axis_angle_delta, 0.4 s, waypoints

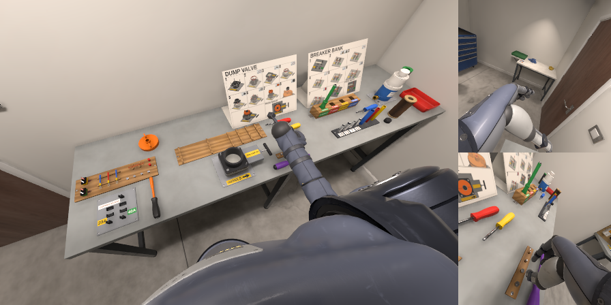R 446 -479 929, 2 -6 -100, 0 -100 6, 9, tips 16 30 124, 16 64 125, 6 43 74, -10 40 66, -22 39 59. L 399 404 1463, 74 40 -54, 48 -88 0, 96, tips 15 12 123, 21 -106 124, 4 -106 125, -13 -107 122, -28 -104 102. Base. Head -22 57. Camera 116 -26 1615, 50 -21 -84, -38 -92 0

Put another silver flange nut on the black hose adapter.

right position: -0.1 0.0 -4.9; rotation: 0.06 0.82 -0.57 1.8; gripper: 0.8; thumb: 0.0 0.0 0.0; index: 0.0 0.0 0.0; middle: 0.0 0.0 0.0; ring: 0.0 0.0 -0.1; little: 0.1 -0.1 0.0
left position: -0.1 0.0 0.0
head: 0.1 -0.1
